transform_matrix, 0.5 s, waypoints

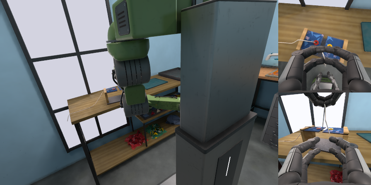R 580 35 892, 99 16 -4, 16 -99 0, 23, tips 18 -19 146, 18 19 146, -18 19 146, -18 -20 146. L 684 47 1007, 55 4 -83, 7 -100 0, 0, tips 18 6 131, 18 -5 132, -18 -6 132, -18 7 132. Base. Camera -326 384 1290, 83 -42 -38, -49 -87 -11
right matrix: 0.034 0.160 0.986 0.580 0.006 -0.987 0.160 0.035 0.999 0.001 -0.035 0.892; gripper: 0.023; thumb: 0.018 -0.019 0.146; index: 0.018 0.019 0.146; middle: -0.018 0.019 0.146; ring: -0.018 -0.020 0.146
left matrix: 0.831 0.074 0.552 0.684 0.062 -0.997 0.040 0.047 0.553 0.001 -0.833 1.007; gripper: 0.000; thumb: 0.018 0.006 0.131; index: 0.018 -0.005 0.132; middle: -0.018 -0.006 0.132; ring: -0.018 0.007 0.132
base: 0.000 0.000 0.000

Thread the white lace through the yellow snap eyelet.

right matrix: 0.035 0.161 0.986 0.581 0.006 -0.987 0.161 0.035 0.999 0.001 -0.035 0.892; middle: -0.018 0.020 0.146
left matrix: 0.819 0.074 0.570 0.719 0.061 -0.997 0.042 0.039 0.571 0.000 -0.821 1.034; thumb: 0.018 -0.003 0.126; index: 0.018 0.009 0.123; middle: -0.018 0.008 0.123; ring: -0.018 -0.008 0.123
